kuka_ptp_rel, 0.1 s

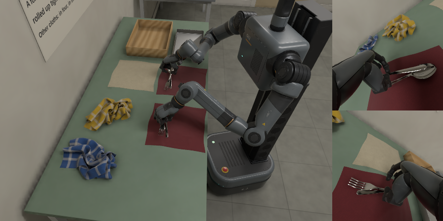R joints 10 49 -35 133 9 -107 90, 466 -246 58, 0 0 -100, 73 -68 0, 8, tips 17 29 108, 25 63 109, 6 44 75, -13 40 66. L joints 21 20 -33 110 3 -87 43, 572 101 45, 1 0 -100, -100 -2 -1, 0, tips 17 -37 107, 24 -53 109, 6 -45 66, -13 -42 59. Torso joints 607. Base. Camera 729 864 963, -15 -66 -73, -98 21 1

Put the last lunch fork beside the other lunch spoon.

R: GRIP(7.8)
L: PTP_REL {A1 -0.17, A2 -0.01, A3 -0.13, A4 -0.27, A5 -0.15, A6 0.41, A7 0.07}
L: GRIP(0.5)
